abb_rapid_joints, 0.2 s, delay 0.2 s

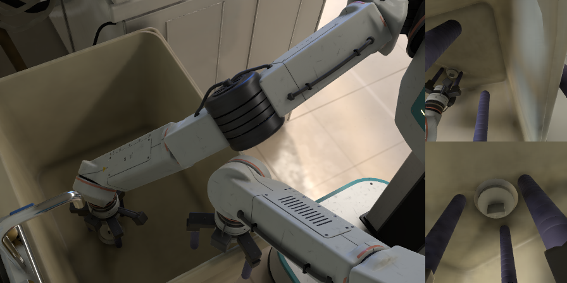R joints 83 -10 -38 57 -132 50 129, 674 -344 23, 0 0 -100, -1 100 0, 80. L joints 106 5 60 97 85 71 -116, 506 -92 265, 0 0 -100, 0 100 0, 116. Torso joints 666. Camera 765 198 1215, -31 -45 -83, -87 49 5
T_ROB_R: MoveAbsJ [83.1,-10.1,-38.5,57.1,-131.7,50.2,128.5], vmax, fine, tool0;
T_ROB_R: g_MoveTo 79.7;
T_ROB_L: MoveAbsJ [105.9,5.0,59.5,96.7,84.6,70.9,-116.0], vmax, fine, tool0;
T_ROB_L: g_MoveTo 116.0;
Set_torso [666.3];

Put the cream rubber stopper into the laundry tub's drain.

T_ROB_R: MoveAbsJ [94.3,-13.5,-36.7,70.0,-132.3,51.4,124.0], vmax, fine, tool0;
T_ROB_L: MoveAbsJ [106.0,5.0,59.5,96.8,84.7,70.9,-116.0], vmax, fine, tool0;
